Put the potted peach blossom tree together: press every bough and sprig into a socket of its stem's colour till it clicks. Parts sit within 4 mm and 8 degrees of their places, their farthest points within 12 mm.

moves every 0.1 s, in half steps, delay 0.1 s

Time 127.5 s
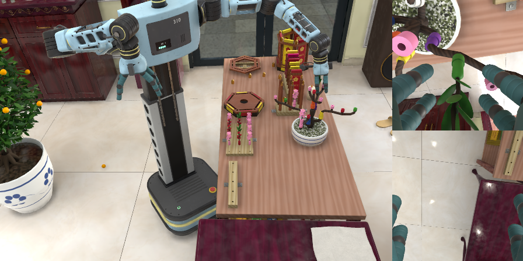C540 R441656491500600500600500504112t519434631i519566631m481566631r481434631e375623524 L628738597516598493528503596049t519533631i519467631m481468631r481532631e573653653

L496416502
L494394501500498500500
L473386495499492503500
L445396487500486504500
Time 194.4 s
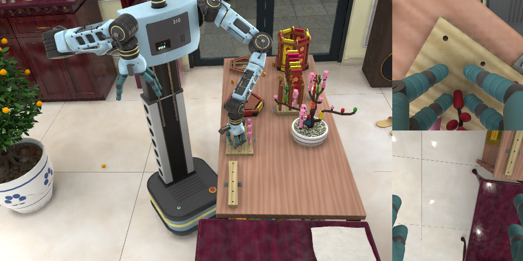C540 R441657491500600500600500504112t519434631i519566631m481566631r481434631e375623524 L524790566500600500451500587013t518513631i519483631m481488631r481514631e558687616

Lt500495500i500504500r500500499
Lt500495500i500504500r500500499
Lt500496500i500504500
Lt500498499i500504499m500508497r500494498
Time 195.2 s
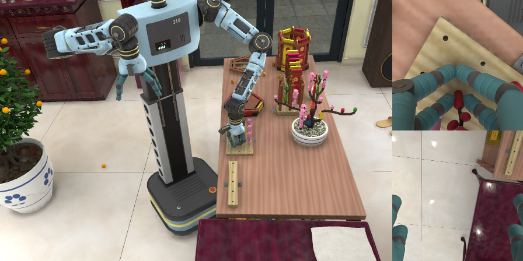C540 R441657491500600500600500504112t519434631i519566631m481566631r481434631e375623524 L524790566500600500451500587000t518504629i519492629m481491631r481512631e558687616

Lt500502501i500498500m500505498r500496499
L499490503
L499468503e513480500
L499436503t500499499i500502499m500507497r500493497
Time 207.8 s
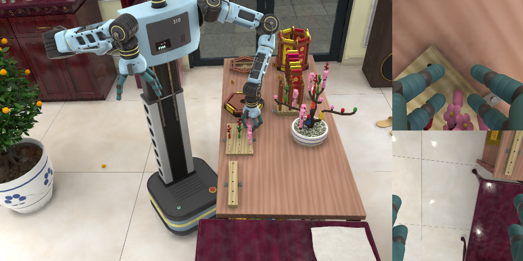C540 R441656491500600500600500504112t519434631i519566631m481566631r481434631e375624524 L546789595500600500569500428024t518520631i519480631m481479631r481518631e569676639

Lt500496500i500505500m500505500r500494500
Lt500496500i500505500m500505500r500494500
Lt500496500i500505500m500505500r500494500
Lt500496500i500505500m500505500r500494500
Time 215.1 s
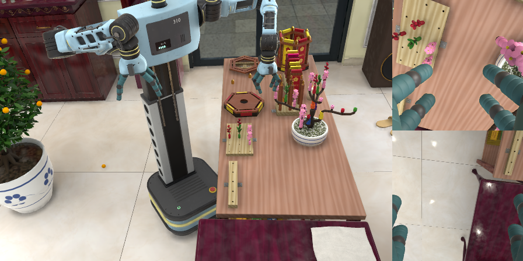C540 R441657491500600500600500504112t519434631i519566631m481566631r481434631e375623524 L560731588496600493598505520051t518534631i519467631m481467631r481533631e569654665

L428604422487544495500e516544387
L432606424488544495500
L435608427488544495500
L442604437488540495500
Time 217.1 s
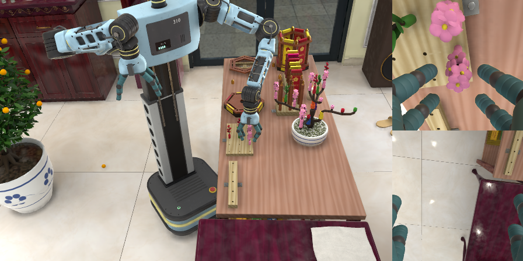C540 R441656491500600500600500504112t519434631i519566631m481566631r481434631e375624524 L540781563495598483596501473036t518525631i519473631m481473631r481526631e566678627

L499550503t500494500i500505500m500505500r500494500
L499534503t500494500i500505500m500505500r500495500
L499520503t500494500i500505500m500505500r500495500
Lt500494500i500505500m500505500r500494500
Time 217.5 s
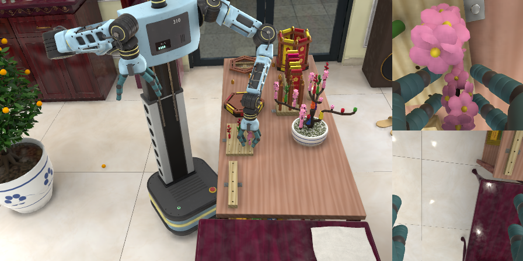C540 R441656491500600500600500504112t519434631i519566631m481566631r481434631e375624524 L540788563495598483596501473025t518519631i519478631m481478631r481521631e564682625

Lt500494500i500505500m500505500r500495500
Lt500494500i500505500m500505500r500495500
Lt500494500i500505500m500505500r500495500
Lt500494500i500505500m500505500r500495500
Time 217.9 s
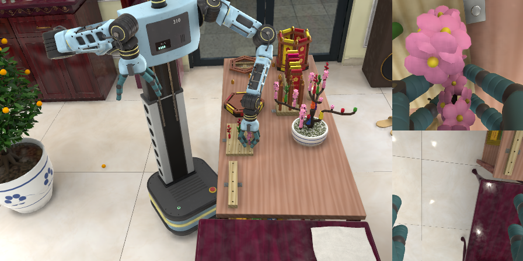C540 R441656491500600500600500504112t519434631i519566631m481566631r481434631e375624524 L540789563495598483596500473013t518512632i519483631m481484631r481516631e564682625

Lt500498500i500505500m500505500r500495500
Lt500500499i500501500m500505500r500495500
Lm500505500r500495500
Li500499500m500505500r500495500
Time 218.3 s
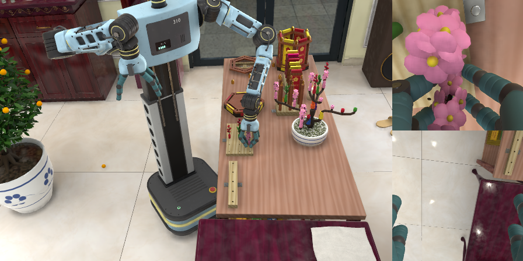C540 R441656491500600500600500504112t519434631i519566631m481566631r481434631e375624524 L540789563495598483596500473010t518511631i519485632m481490631r481509631e564682625

Lm500505500r500495500
Lt500498499i500503499m500501499r500498499
L500486500t500493498i500511496m500508496r500491496
L498464501t500488495i500519492m500515491r500484491
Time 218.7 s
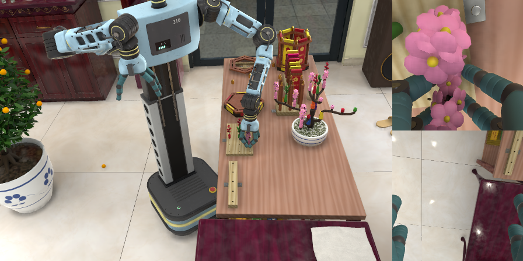C540 R441656491500600500600500504112t519434631i519566631m481566631r481434631e375624524 L540789563495598483596500473009t518511631i519485631m481492631r481507631e564682625

L500432500t500486493i500522489m500519489r500481488e521462512
L499404503i500521490r500482489
L499380503t500487494m500518490
L499366503500498500500r500482490
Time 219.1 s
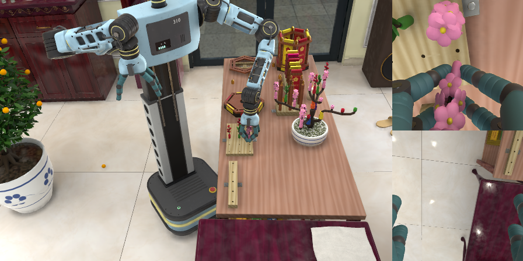C540 R441656491500600500600500504112t519434631i519566631m481566631r481434631e375623524 L540778563495598483596500473005t518508630i519488631m481494630r481504630e567677627

L508360503502490499500
L524360504503480501500
L546366502503470501500
L566374503503464501500
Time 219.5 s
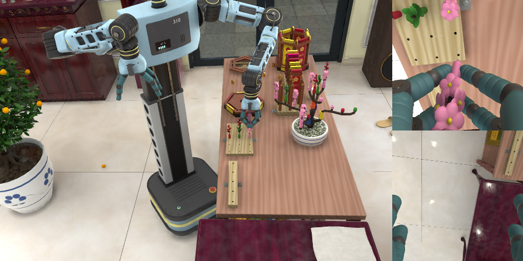C540 R441656491500600500600500504112t519434631i519566631m481566631r481434631e375623524 L542756563497598483598500480004t518508630i519488631m481494630r481504630e571668634

L584384503504460500500
L596394504504458500500
L606400502503458501500
L613406503503458501500e503462530
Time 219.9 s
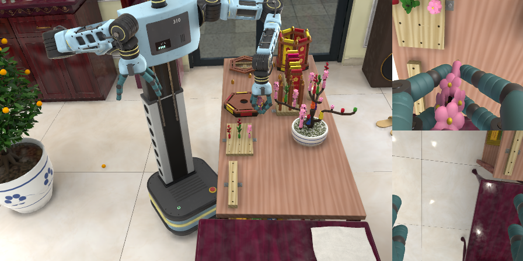C540 R441656491500600500600500504112t519434631i519566631m481566631r481434631e375623524 L555737563500599484600500501004t518508630i519488631m481494630r481504630e573660642

L615412504500458500500
L617418503500458500500
L620422504500458500500
L622424503501458497500
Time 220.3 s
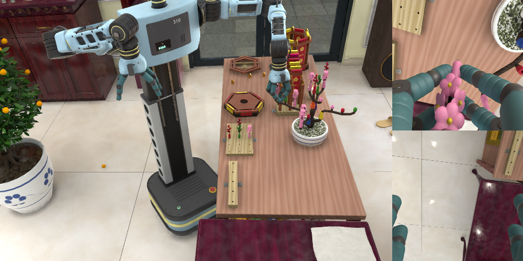C540 R441656491500600500600500504112t519434631i519566631m481566631r481434631e375624524 L574724564503599485597501524004t518508630i519488631m481494630r481504630e573654647

L626428503501458497500
L627432505499458498500
L629438504499458498500
L631448505498458496500
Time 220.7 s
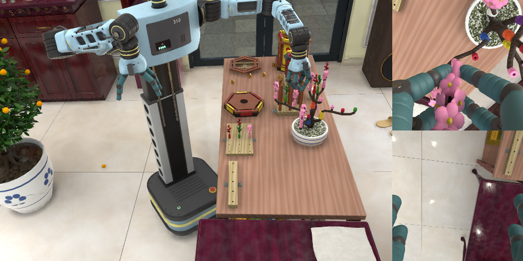C540 R441656491500600500600500504112t519434631i519566631m481566631r481434631e375624524 L595712564506599486589501546004t518508630i519488631m481494630r481504630e573652647

L631470503498460496500e503490452
L626500503498462496500
L602534503498470496500
L566562503498480496500
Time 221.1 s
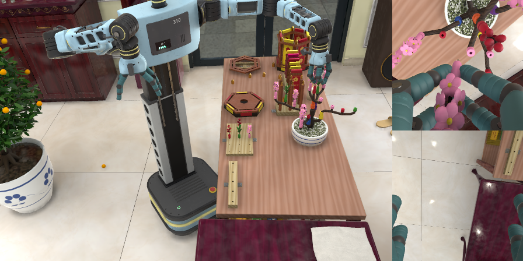C540 R441656491500600500600500504112t519434631i519566631m481566631r481434631e375624524 L616708564509599487576501564004t518508630i519488631m481494630r481504630e574651640

L533574504498488496500
L513568503
L501550502
L498530501
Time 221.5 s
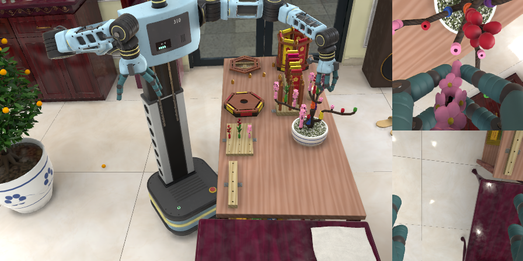C540 R441656491500600500600500504112t519434631i519566631m481566631r481434631e375624524 L622719565511599487572501570005t518509630i519488631m481494630r481504630e573654635

hold
hold
L496500502
hold
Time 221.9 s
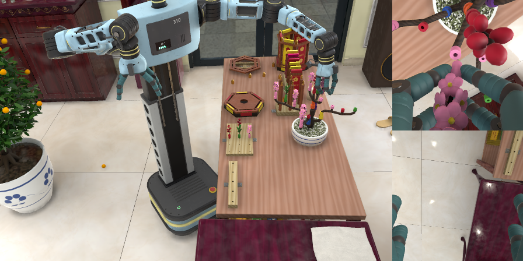C540 R441656491500600500600500504112t519434631i519566631m481566631r481434631e375623524 L622722564512598487572501570005t518509630i519487631m481494630r481504630e573655635

hold
L496500502495500504500
L496504502493500508500
L496506502493500508500
L496510502
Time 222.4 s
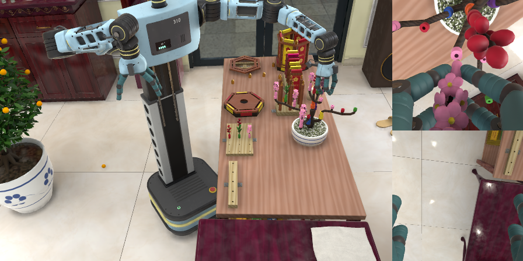C540 R441656491500600500600500504112t519434631i519566631m481566631r481434631e375623524 L622722564509598485572504570006t518509630i519487631m481494630r481504630e573656635

L496516502
L498522501
L498530501
L498536501
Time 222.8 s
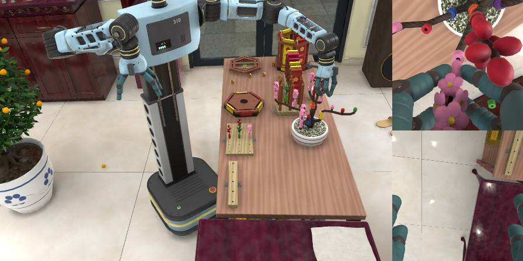C540 R441656491500600500600500504112t519434631i519566631m481566631r481434631e375623524 L622725564508598484572506570006t518509630i519487631m481494630r481504630e573657635

L498530501
L498518501
hold
L498512501
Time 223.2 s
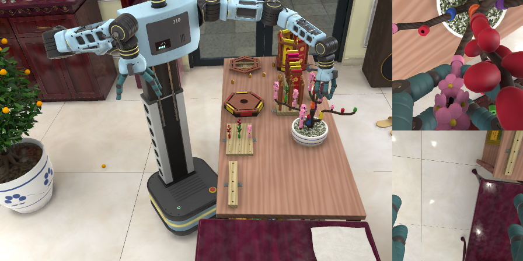C540 R441656492500600500600500504112t519434631i519566631m481566631r481434631e375623524 L622728564508598483571506570005t518509630i519488631m481494630r481504630e573658634

L498502501
L497494504
L497492504
hold
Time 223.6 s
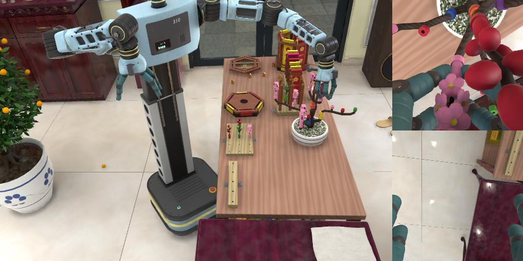C540 R441657491500600500600500504112t519434631i519566631m481566631r481434631e375624524 L622728564508598484571506570006t518509630i519488630m481494630r481504630e573658634

hold
hold
hold
Lt500490495i500515493m500514493r500486493
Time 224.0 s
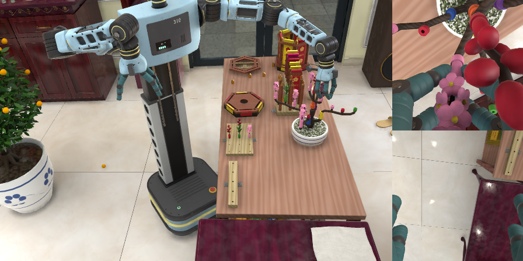C540 R441656491500600500600500504112t519434631i519566631m481566631r481434631e375624524 L622728564508598484572506570006t518509631i519488631m481494630r481504630e573658635

Lt500496499i500505498m500505498r500495498
Lt500501500i500499500m500499500r500501500
Lt500503500i500497500m500497500r500503500
Lt500505500i500495500m500495500r500505500
Lt500518499i500483499m500483500r500519500
Lt500521500i500480500m500477501r500525501
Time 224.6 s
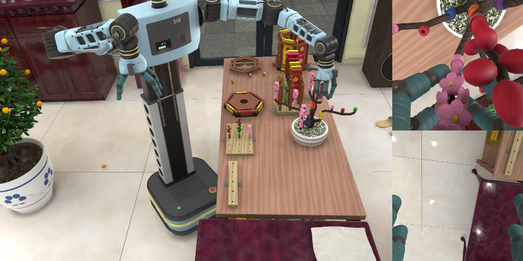C540 R441656491500600500600500504112t519434631i519566631m481566631r481434631e375623524 L622727564508598484572506570014t518514631i519483631m481490630r481509630e573658635

Li500486500m500480501
Lt500508500m500487500r500513500
hold
L496494502
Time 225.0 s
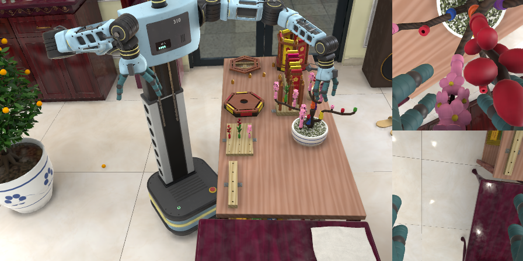C540 R441656491500600500600500504112t519434631i519566631m481566631r481434631e375623524 L622727564508598484572506570049t518533631i519467631m481469631r481531631e573658635

L496474502
L498450501r500501500
L498418501e503468505
L499398503e503462505
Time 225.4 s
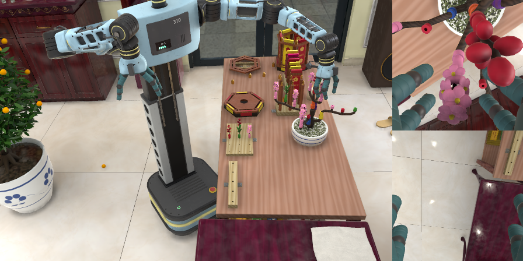C540 R441656491500600500600500504112t519434631i519566631m481566631r481434631e375623524 L622721564508598484572506570050t518533631i519467631m481467631r481533631e573656636

L496392502e502462504
L497398504
L497416504
L496436502
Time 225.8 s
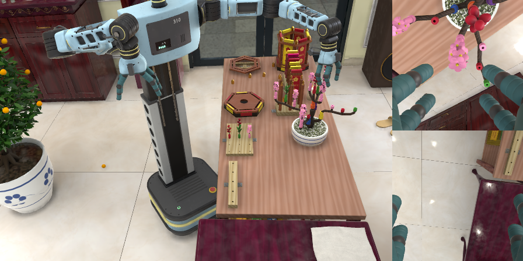C540 R441656491500600500600500504112t519434631i519566631m481566631r481434631e375623524 L622706564508598483572506570050t518533631i519467631m481467631r481533631e574651637

L498460501
hold
hold
hold
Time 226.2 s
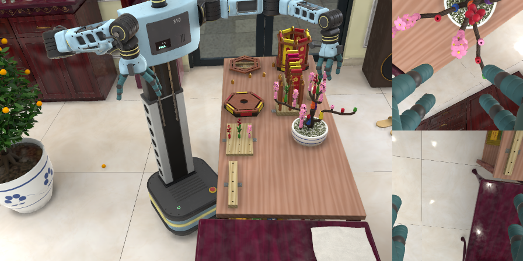C540 R441656491500600500600500504112t519434631i519566631m481566631r481434631e375623524 L622700564508598484572506570050t518533631i519467631m481467631r481533631e574649637

hold
hold
hold
L495498503
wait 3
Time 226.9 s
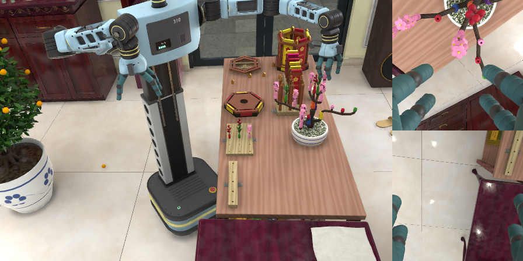C540 R441656491500600500600500504112t519434631i519566631m481566631r481434631e375623524 L622700564508598484572506570050t518533631i519467631m481467631r481533631e574649637

hold
B503498495
B512493481
B524486463
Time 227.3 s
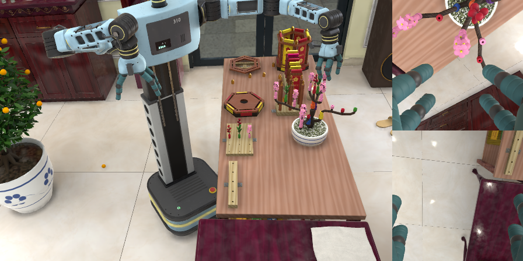C540 R440656491500600500600500503112t519434631i519566631m481566631r481434631e375623524 L621700562508598483572506569050t518533631i519467631m481467631r481533631e574649636

B533480450
B535478447
B531481452
B522487466
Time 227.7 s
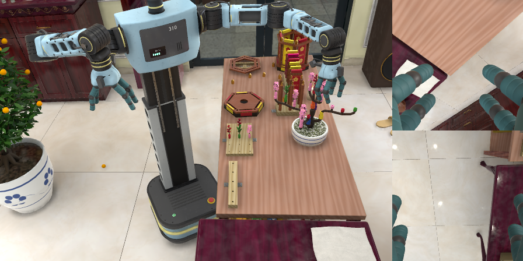C540 R417658472500600501599500486112t519434631i519566631m481566631r481434631e357623518 L607701513505598483583505556050t518533631i519467631m481467631r481533631e572649595

B509494485
hold
hold
hold
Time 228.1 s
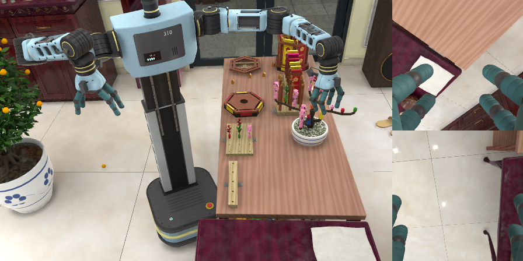C540 R413655475500600500599500484112t519434631i519566631m481566631r481434631e354623519 L604699511505598482584506554050t518533631i519467631m481467631r481533631e572649591

hold
hold
hold
hold
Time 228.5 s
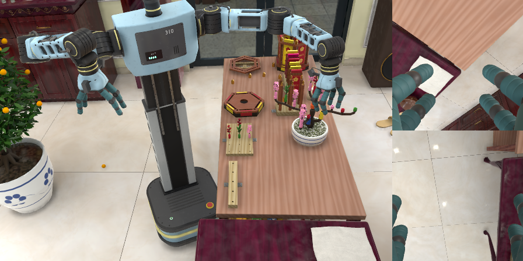C540 R413657472500600501599500484112t519434631i519566631m481566631r481434631e355623518 L604700508504598483584506554050t518533631i519467631m481467631r481533631e571649589

hold
hold
hold
hold
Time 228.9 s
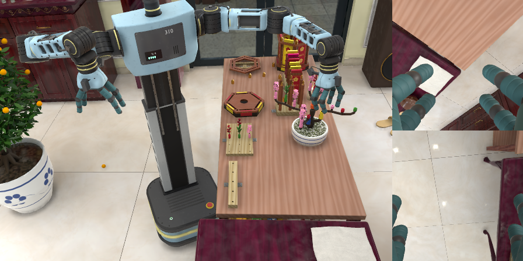C540 R413656474500600500599500484112t519434631i519566631m481566631r481434631e354623518 L604700510505598482584506554050t518533631i519467631m481467631r481533631e572649590

hold
hold
L484492521500496500500
L468492540501490502500
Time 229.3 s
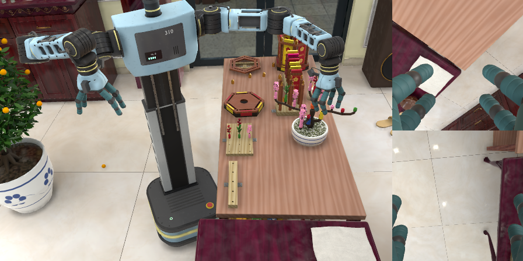C540 R413657473500600500599500484112t519434631i519566631m481566631r481434631e355623518 L604700509505598483584506554050t518533631i519467631m481467631r481533631e572649590

L449508565504474503500
L435530581507458505500
L423550593509442509500
L415564600512430510500
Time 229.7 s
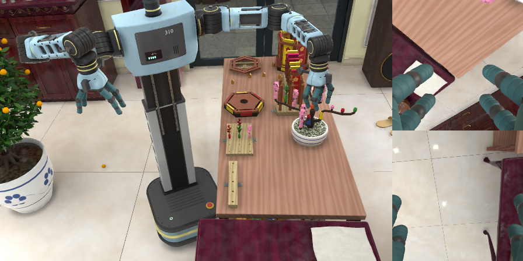C540 R413656474500600500599500484112t519434631i519566631m481566631r481434631e355623518 L597702519506599485575506566050t518533631i519467631m481467631r481533631e573649600

L414570602511424508500
L412574603512422507500
L415576604512420505500
L414578602511420504500
